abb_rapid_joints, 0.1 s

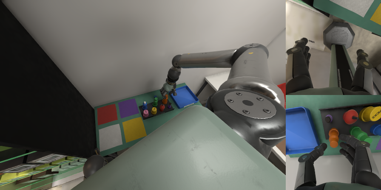R joints 72 77 -101 101 -63 -9 38, 404 -477 127, 0 0 -100, 27 96 0, 34, tips 0 -27 145, 23 24 147, 0 25 147, -23 24 147. L joints -15 31 -54 134 27 -101 123, 211 105 102, 0 0 -100, 0 -100 0, 126, tips 0 76 145, 23 -74 147, 0 -74 147, -23 -74 147. Torso joints 870. Base. Camera 107 -47 807, 48 -32 -82, -55 -83 0
T_ROB_R: MoveAbsJ [72.5,76.8,-100.6,100.7,-63.3,-9.1,37.6], vmax, fine, tool0;
T_ROB_R: g_MoveTo 34.0;
T_ROB_R: Set_thumb [0.0,-26.8,145.2];
T_ROB_R: Set_index [23.0,24.3,146.8];
T_ROB_R: Set_middle [0.0,24.9,146.9];
T_ROB_R: Set_ring [-23.0,24.4,146.8];
T_ROB_L: MoveAbsJ [-15.2,31.4,-53.8,134.1,27.3,-101.0,122.7], vmax, fine, tool0;
T_ROB_L: g_MoveTo 126.1;
T_ROB_L: Set_thumb [0.0,75.8,144.9];
T_ROB_L: Set_index [23.0,-74.1,146.5];
T_ROB_L: Set_middle [0.0,-74.1,146.5];
T_ROB_L: Set_ring [-23.0,-74.1,146.5];
Set_torso [870.0];
Set_base [0.0,0.0,0.0];

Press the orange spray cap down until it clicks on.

T_ROB_R: MoveAbsJ [71.4,76.2,-100.9,99.8,-61.9,-9.3,37.2], vmax, fine, tool0;
T_ROB_R: g_MoveTo 33.4;
T_ROB_R: Set_thumb [0.0,-26.3,144.6];
T_ROB_R: Set_index [23.0,24.5,146.8];
T_ROB_R: Set_middle [0.0,24.7,146.9];
T_ROB_R: Set_ring [-23.0,24.6,146.7];
